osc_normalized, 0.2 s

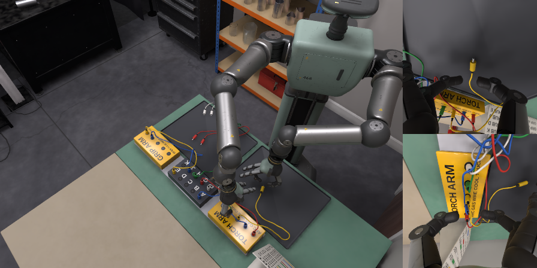R 695 -229 140, 4 24 -97, -92 38 5, 36, tips 0 -28 129, 23 102 129, 0 26 131, -23 103 129. L 515 -133 57, 25 -11 -96, 14 99 -8, 23, tips 0 21 129, 23 -102 129, 0 -20 131, -23 -102 129. Base. Camera 1177 -205 1271, -56 -18 -81, -29 96 -1

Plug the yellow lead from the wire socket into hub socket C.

[0.000, 0.000, 0.000, 0.000, 0.000, 0.000, 0.42, 0.000, 0.000, 0.000, 0.000, 0.000, 0.000, 0.000, 0.000, 0.000, 0.000, 0.000, 0.000, 0.006, 0.008, -0.162, 0.001, 0.001, 0.028, 0.64, 0.000, 0.000, 0.000, 0.000, 0.000, 0.000, 0.000, 0.000, 0.000, 0.000, 0.000, 0.000, 0.000, 0.000, 0.000]
